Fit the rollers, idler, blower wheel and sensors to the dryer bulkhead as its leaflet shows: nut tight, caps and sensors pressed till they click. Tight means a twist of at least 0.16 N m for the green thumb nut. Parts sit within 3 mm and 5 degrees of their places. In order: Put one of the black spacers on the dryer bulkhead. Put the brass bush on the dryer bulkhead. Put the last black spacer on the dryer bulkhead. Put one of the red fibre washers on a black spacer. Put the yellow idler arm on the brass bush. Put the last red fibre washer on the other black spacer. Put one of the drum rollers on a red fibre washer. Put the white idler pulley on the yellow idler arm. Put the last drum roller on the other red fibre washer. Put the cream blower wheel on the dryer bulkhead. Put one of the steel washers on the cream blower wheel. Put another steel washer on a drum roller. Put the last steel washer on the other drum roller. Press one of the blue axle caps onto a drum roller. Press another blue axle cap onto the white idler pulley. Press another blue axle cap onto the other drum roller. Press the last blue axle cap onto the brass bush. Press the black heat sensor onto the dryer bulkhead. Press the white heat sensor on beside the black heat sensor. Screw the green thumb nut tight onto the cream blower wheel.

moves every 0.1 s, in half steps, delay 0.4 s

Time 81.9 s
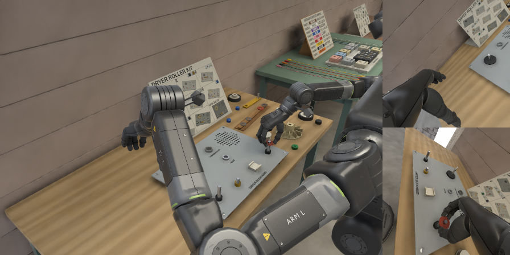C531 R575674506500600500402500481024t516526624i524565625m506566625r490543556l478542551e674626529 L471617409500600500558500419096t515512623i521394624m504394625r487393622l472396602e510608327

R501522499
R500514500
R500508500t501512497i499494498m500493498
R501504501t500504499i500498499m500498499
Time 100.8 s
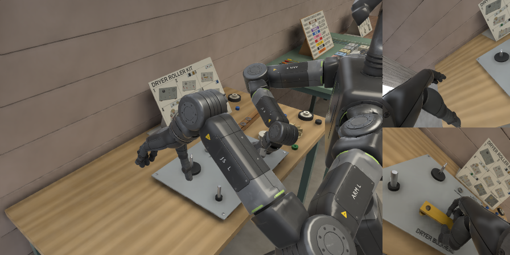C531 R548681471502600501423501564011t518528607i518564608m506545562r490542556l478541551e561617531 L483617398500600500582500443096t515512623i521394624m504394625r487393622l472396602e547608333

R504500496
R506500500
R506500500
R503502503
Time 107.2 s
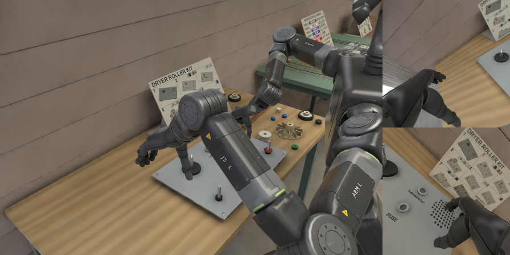C531 R545673524501600500418501557076t515501625i524592626m506593625r490540566l478539559e598594576 L483617398500600500582500443096t515512623i521394624m504394625r487393622l472396602e548608333

R564502600500502503500t500502500i500496500
R565504595t500500499m500498500
R565504595t500507499i499495499m500497499r500500499l501500499
R564504597t500500499i500499500m500499500r499500500l501500500
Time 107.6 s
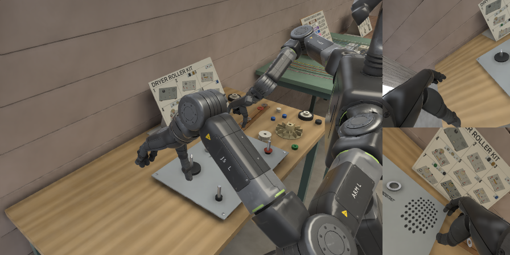C531 R546673543501600500418501557054t515512625i524582626m506580625r490540566l478539559e621595583 L483617398500600500582500443096t515512623i521394624m504394625r487393622l472396602e547608333

R564504597t500501500m501500500
R565504598m500501500r500500501l500500501
R564504597m500501500
R561506597
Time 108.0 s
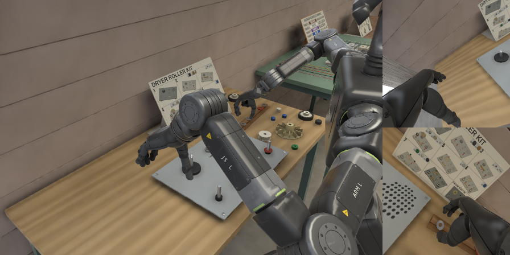C531 R560674565500600500418500558045t515516624i524576626m506577625r490540566l479539559e647598584 L484617398500600500582500443096t515512623i521394624m504394625r487393622l472396602e548608333

R561508594
R557510589
R550512576
R539514559
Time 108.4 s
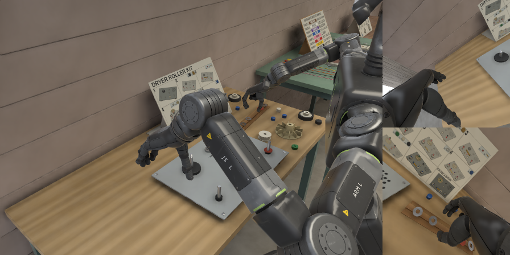C531 R572675584500600499418500558044t515517624i524576626m506577625r490540566l479539560e667601578 L484617398500600500582500443096t515512623i521394624m504394625r487393622l472396602e548608333

R526516539503502500500
R512514522
hold
R500500503500500500500
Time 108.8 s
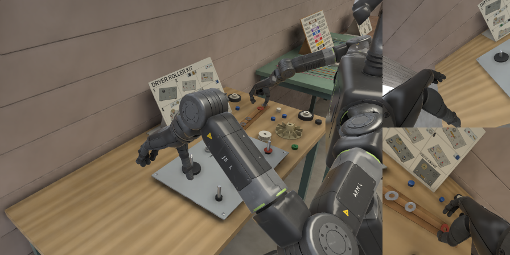C531 R583677601500600499418500558044t515517624i524577626m506577625r490540566l479539560e676601574 L484617398500600500582500443096t515512623i521394624m504394625r487393622l472396602e548608333

hold
hold
R499508499
R497518497
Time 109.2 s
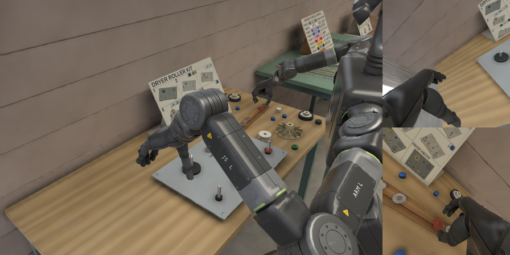C531 R587680607500600500419499558044t515517624i524577626m506577625r490540566l479539560e676601574 L484617398500600500582500443096t515512623i521394624m504394625r487393622l472396602e548608333

R497530497499500499500e484506507
R497534497t500503500i500496499m500497500e487506507
R497530500t500505500i500494499m500495500
R499522499i500494500
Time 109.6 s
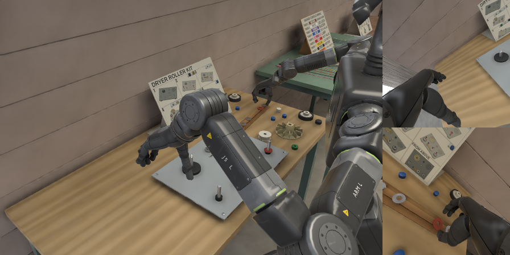C531 R587680607499600500419499558044t515517624i524577626m506577625r490540566l479539560e676601574 L484617398500600500582500443096t515512623i521394624m504394625r487393622l472396602e548608333

R499512499t500504500i500496500m500495500
Rt500503500i500496500m500495500
Rt500503500i500495500m500495500
Rt500504500m500495500
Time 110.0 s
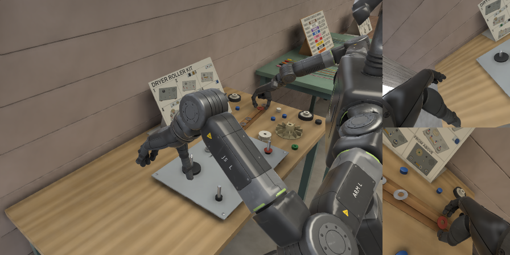C531 R587686607500600500419500558041t515518624i524574625m506575625r490540566l479539560e674602575 L484617398500600500582500443096t515512623i521394624m504394625r487393622l472396602e548608333

Ri500496500m500495500
Rt500501500i500499500m500499500
Rt500507498i499497499m500497498r500500499l500500499
Rt501514496i499494498m500495497r500500497l500500497
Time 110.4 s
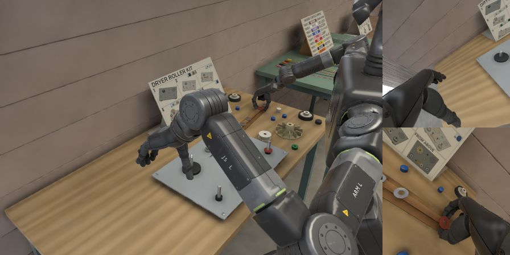C531 R586688606500600500419500558029t515523624i524568625m506568625r490540566l479539560e673602575 L484617398500600500582500443096t515512623i521394624m504394625r487393622l472396602e547608333

Rt501518495i499492498m500493497l501500497
Rt501516496r500500497
Rt501516496i499492498m500492497r500500497l501501497
R496498498
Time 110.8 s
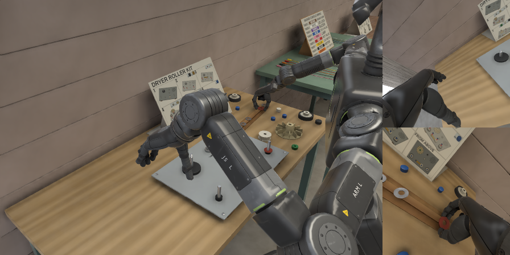C531 R586688606500600500419500558026t515524624i524565625m506566625r490540566l479539559e673602575 L484617398500600500582500443096t515512623i521394624m504394625r487393622l472396602e548608333

Rr500500497
Rr500500497l500500498
hold
Rr500501497l500500498
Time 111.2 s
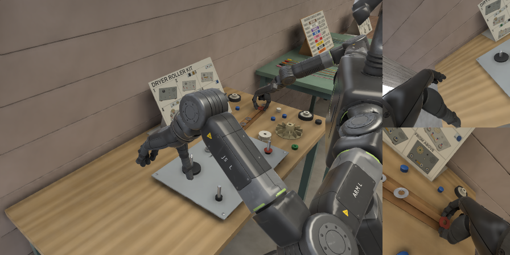C531 R587688606500600500419500558024t516526624i524565625m506566625r490540562l479540555e673602575 L484617398500600500582500443096t515512623i521394624m504394625r487393622l472396602e548608333

hold
R500494500
R500484500r499501499l500501499
R495474491
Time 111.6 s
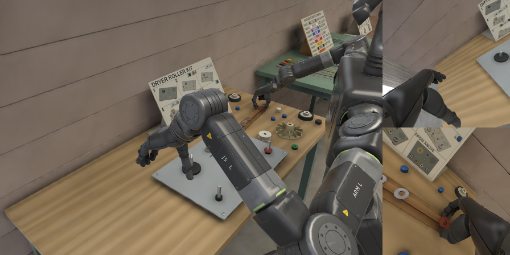C531 R586688606500600500419500558024t516526624i524565625m506566625r490540559l479540553e672602576 L484617398500600500582500443096t515512623i521394624m504394625r487393622l472396602e548608333

R487470474
R475472450500496500500r500502499l500501499
R461474424500492500500
R453478404500486500500
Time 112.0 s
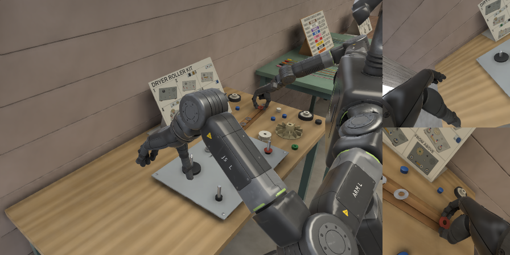C531 R586687606500600500419500559024t516526624i524565625m506566625r490541557l479541552e673602575 L484617398500600500582500443096t515512623i521394624m504394625r487393622l472396602e548608333

R448482392500484500500
R448486392500484500500
R448488392499484501500
R448488390497482500500
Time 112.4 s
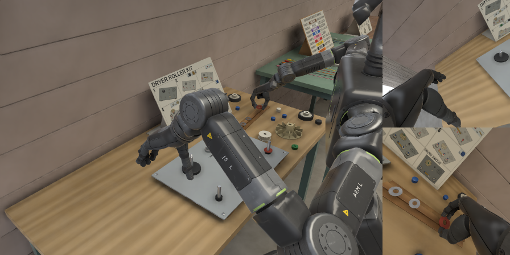C531 R581681595500600500417500556024t516526624i524565625m506566625r490543556l478542551e674602575 L484617398500600500582500443096t515512623i521394624m504394625r487393622l472396602e548608333

R448488390497482500500
R447488388500482500500
R448488390500482500500
R448488390499482501500e393494518
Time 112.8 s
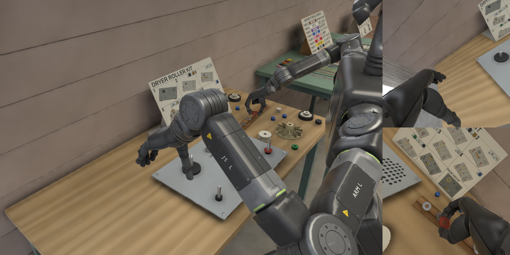C531 R573679577500600500412500548024t516526624i524565625m506566625r490543556l478542550e666601578 L484617398500600500582500443096t515512623i521394624m504394625r487393622l472396602e547608333

R448488392499484501500
R449488391499484501500
R452488391500484500500
R454488390499482499500
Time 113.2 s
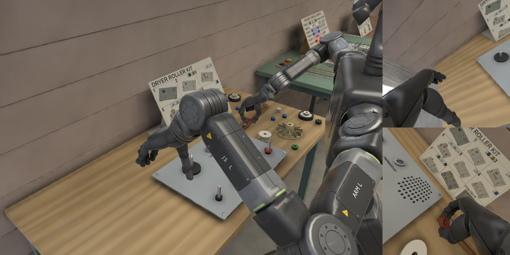C531 R561677553500600500406500535024t516526624i524565625m506566625r490543556l478542550e650601583 L484617398500600500582500443096t515512623i521394624m504394625r487393622l472396602e547608333

R455488388500482500500e371498476
R458488388499484501500e371496465
R459488390499484501500
R461486388499484501500
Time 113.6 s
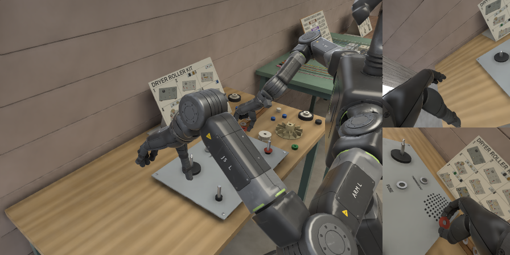C531 R552675532499600499403500525024t516526624i524565625m506566625r490543556l478542550e628600584 L484617398500600500582500443096t515512623i521394624m504394625r487393622l472396602e548608333

R462486387500482500500
R462488387500482500500e393502430
R461488386499482501500e399498422
R461486388499484501500e409498418
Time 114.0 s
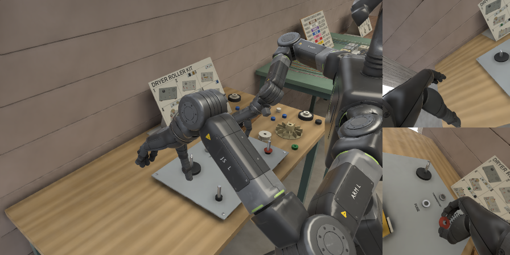C531 R543673510500600498401500514024t516526624i524565625m506566625r490543556l478542550e603600578 L484617398500600500582500443096t515512623i521394624m504394625r487393622l472396602e547609333

R462488390499484501500e419500417
R462488387499482501500
R462488387499482501500
R464488389499484501500e442502412
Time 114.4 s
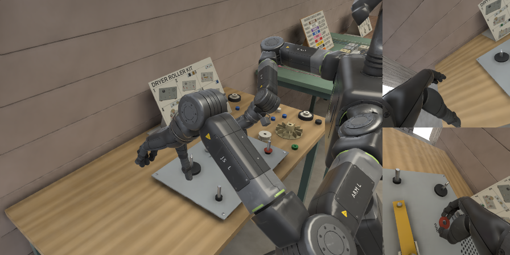C531 R536670488499600498400499502024t516526624i524565625m506566625r490543556l478542550e582601565 L483617398500600500582500443096t515512623i521394624m504394625r487393622l472396602e547608333

R464490389499484501500e446498405
R465492396499484501500
R467496407499488501500
R478502430499492501500
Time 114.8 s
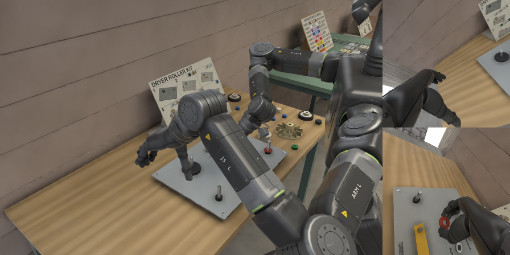C531 R529669468500600498400499492024t516526624i524565625m506566625r490543556l478542550e567601548 L483617398500600500582500443096t515512623i521394624m504394625r487393622l472396602e547608333

R486510453
R492510474
hold
R501500499
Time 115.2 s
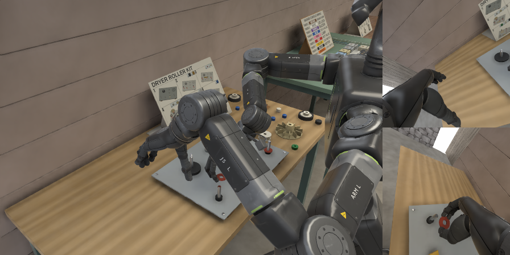C531 R521668446500600498402499482024t516526624i524565625m506566625r490543556l478542550e558602531 L483617397500600500582500443096t515512623i521394624m504394625r487393622l472396602e547608333

hold
hold
hold
hold
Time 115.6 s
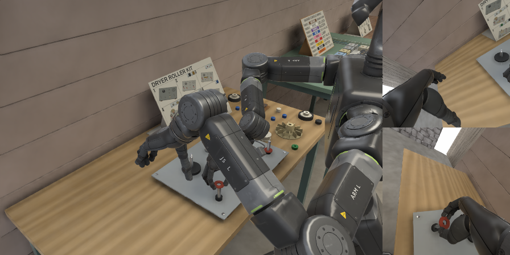C531 R519670441500600497402499481024t516526624i524565625m506566625r490543556l478542550e557604524 L483617398500600500582500443096t515512623i521394624m504394625r487393622l472396602e547608333

R504496502
R506496503
hold
hold
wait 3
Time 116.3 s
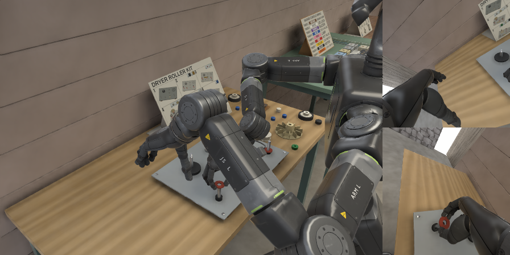C531 R520670441499600497402499481024t516526624i524565625m506566625r490543556l478542550e557604525 L483617398500600500582500443096t515512623i521394624m504394625r487393622l472396602e547608333

hold
R503500503
R503502503
R503506503
R504506502
R503508500
R503508500
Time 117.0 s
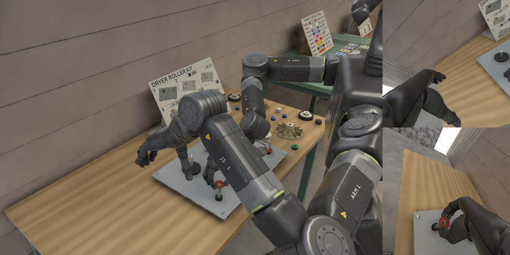C531 R520670441499600497402499481024t516526624i524565625m506566625r490543556l478542550e557604525 L483617398500600500582500443096t515512623i521394624m504394625r487393622l472396602e547608333

R501508501
R501506501e499498496
R501504501t502515496i498492497
hold
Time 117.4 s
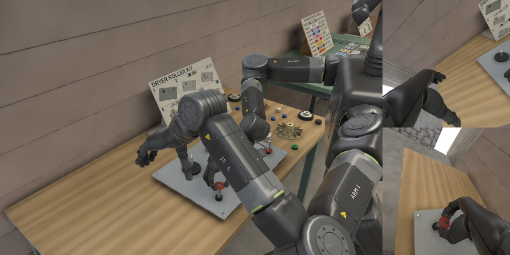C531 R520671441499600497402499481024t516526624i524565625m506566625r490543556l478542550e557605525 L483617398500600500582500443096t515512623i521394624m504394625r487393622l472396602e547608333

hold
hold
R504504502
R504510502
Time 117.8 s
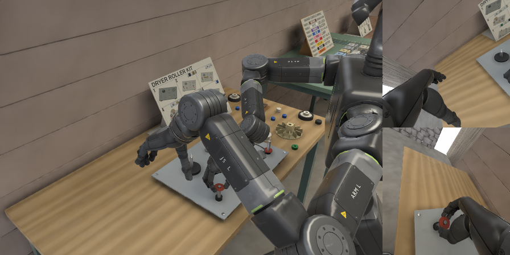C531 R520673441499600497402499481024t516526624i524565625m506566625r490543556l478542550e557606524 L483617398500600500582500443096t515512623i521394624m504394625r487393622l472396602e547608333

R504516502
R501520501
R501524501
R503526500e504532499
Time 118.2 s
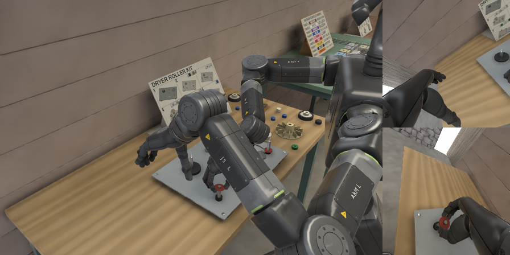C531 R520674441499600497402499481024t516526624i523565625m506566625r490543556l478542550e557606524 L483617398500600500582500443096t515512623i521394624m504394625r487393622l472396602e547608333

R503524500e506538497
R503522503e507536502
R503514503e504522499
R501506501t500512498i499494499m499494499
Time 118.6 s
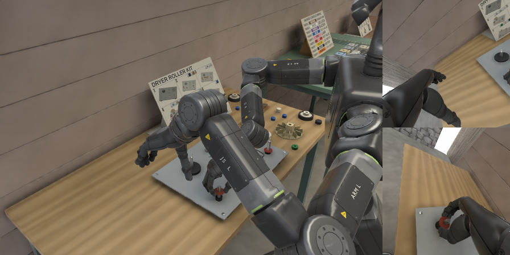C531 R520678441499600497402499481024t516526624i523565625m506566625r490543556l478542550e557609524 L483617398500600500582500443096t515512623i521394624m504394625r487393622l472396602e547608333

R501502501t500504500i500498500m500498500
R503502500t500499500i500501500m500501500
Rm501501499
Rt500499499i500502499m500502499
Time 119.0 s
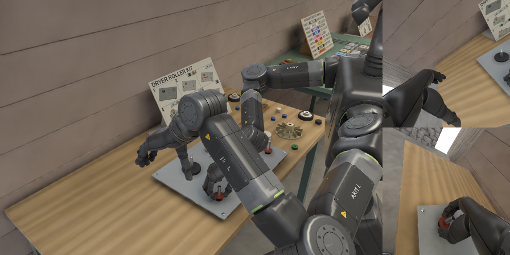C531 R520682441499600497402499481024t516526624i523565625m506566625r490543556l478542550e558615524 L483617398500600500582500443096t515512623i521394624m504394625r487393622l472396602e547608333

Rt500498500i500502500m500502500
Rt500494500i500507500m500507500r500499501l500499501
Ri500508500r500500503l501497503
Rt499496500i500506500m500505500r500499505l500499504
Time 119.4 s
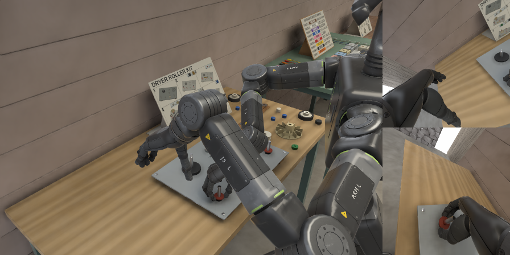C531 R520683441499600497402499481028t516524624i524566625m507568625r490543556l478542550e558615524 L483617398500600500582500443096t515512623i521394624m504394625r487393622l472396602e547608333

Rr500497505l500499503
R503492506i500501501m500501501r500498505l501500505
R504480516r500500503l501499504
R509468538500502500500r500501503l501500504
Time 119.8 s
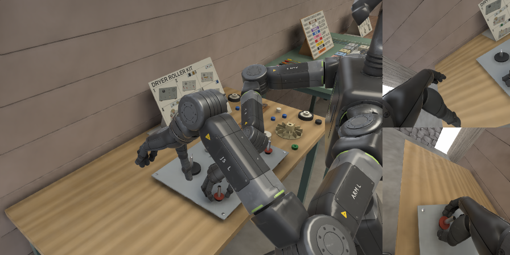C531 R520683441499600497402499481038t516519624i524572625m507573625r490543557l478540552e558615524 L483617398500600500582500443096t515512623i521394624m504394625r487393622l472396602e547608333

R515462566500506500500r500500502l500500502
R520462594500510500500t500502500i500498499m500498499r500499502e526472577
R524468610500514500500t500507499i500496499m500496499r500499500l500500499e536470587
R525474617500514500500t500501500i500499500m500499500r500500501l500500501e545472592
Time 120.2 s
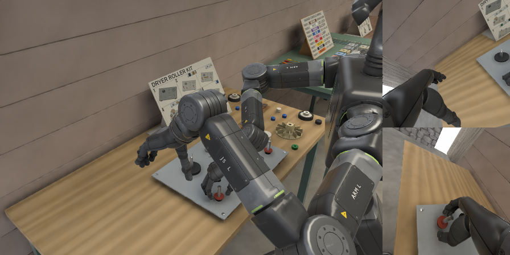C531 R520681443499600497402499481043t515518624i524576626m506576626r490541564l479539558e558615525 L483617397500600500582500443096t515512623i521394624m504394625r487393622l472396602e547608333

R525480617501514499500t500506500i500497500m500497500r500500499l500500499e554476592
R525482617501514499500t500498501i500501501m500501501r500500501l500500501e561478588
R523482615501514499500i500501500m500501500e567480583
R525484617501514499500e575478583
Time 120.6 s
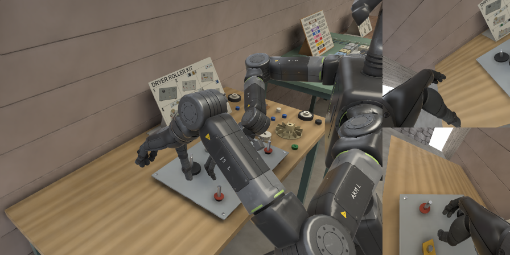C531 R523675458499600497401498487039t515520624i524573625m506574625r490540565l479539559e563610540 L483617398500600500582500443096t515512623i521394624m504394625r487393622l472396602e547608333

R525484620500516500500e584476580
R525482620500516500500
R525482620500516500500
R526484618501514499500
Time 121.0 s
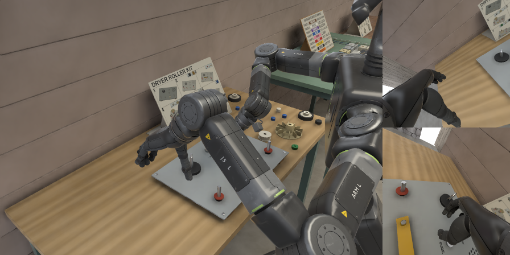C531 R528671483499600498400499497038t515521625i524573625m507574625r490540566l478539560e575605558 L483617398500600500582500443096t515512623i521394624m504394625r487393622l472396602e547608333

R525484617501514499500e600482551
R523482618501514499500e601478543
R523482618500514500500e601478534
R525484620500516500500
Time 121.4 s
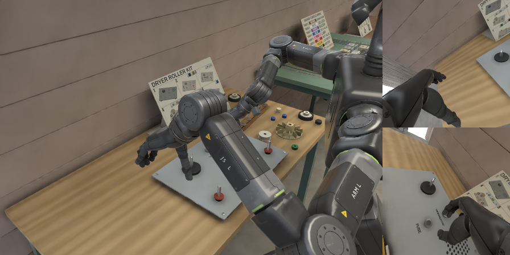C531 R532668506499600498400499508039t515520625i524574625m507574625r490540566l478539560e592602572 L483617398500600500582500443096t515512623i521394624m504394625r487393622l472396602e547608333

R525484620500516500500
R525484620501516499500
R523482618501514499500
R523484618501514499500
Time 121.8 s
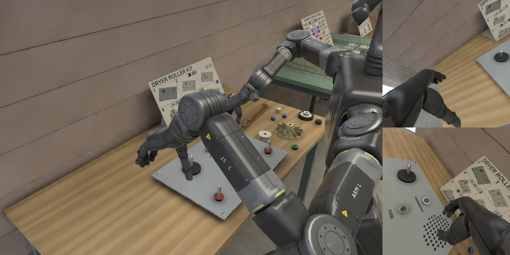C531 R536665526499600498401499516039t515520625i524574625m507574625r490540566l478539560e612598581 L483617398500600500582500443096t515512623i521394624m504394625r487393622l472396602e548608333

R523484618500514500500
R523484615500516500500
R523482618500516500500
R523482618501516499500
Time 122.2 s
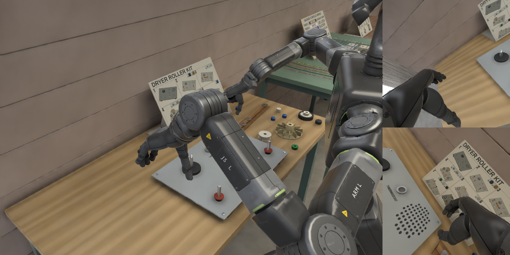C531 R540662549499600499403500526039t515520625i524574625m507574625r490540566l478539560e630597584 L484617398500600500582500443096t515512623i521394624m504394625r487393622l472396602e547608333

R523482621501514499500
R523482618501514501500
R523484618501514501500e523496498
R522484617500516500500e513494499
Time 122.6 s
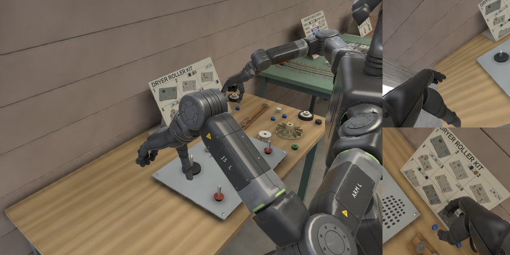C531 R545659575499600499407500537039t515520625i524574625m507574625r490540566l478539560e643598584 L484617398500600500582500443096t515512623i521394624m504394625r487393622l472396602e547608333

R522484617501516499500e503494500
R523486618501516499500e497498503
R522488617501514499500e490498504
R522498617501514499500e480498505
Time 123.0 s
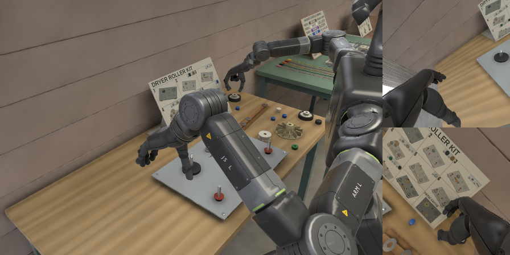C531 R549656598499600499411500545039t515520625i524574625m507574625r490540566l478539560e649598583 L484617398500600500582500443096t515512623i521394624m504394625r487393622l472396602e547608333

R522512614503514500500e472500505
R520536602503516500500e467502506
R516564578501516501500e463508505
R510582548500512500500
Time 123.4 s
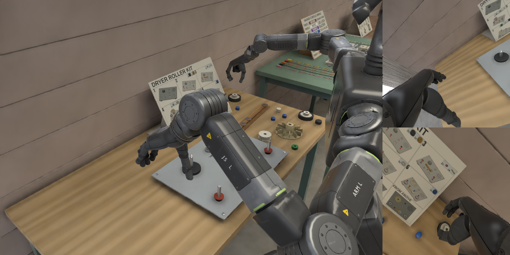C531 R554654621500600499416501554039t515520625i524574625m507574625r490540566l478539560e649597583 L484617398500600500582500443096t515512623i521394624m504394625r487393622l472396602e548608333

R506588521501510499500
R500576503
R500556497503504500500
R500532497
